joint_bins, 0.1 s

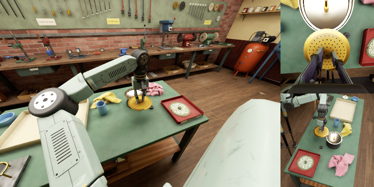R joints -8 107 74 99 70 103 109, 570 -334 147, -1 0 -100, -41 -91 0, 24. Torso joints 591. Base. Camera 224 -55 516, 63 -51 -59, -63 -78 0

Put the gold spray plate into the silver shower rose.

135 129 132 110 132 130 138 27 128 128 128 128
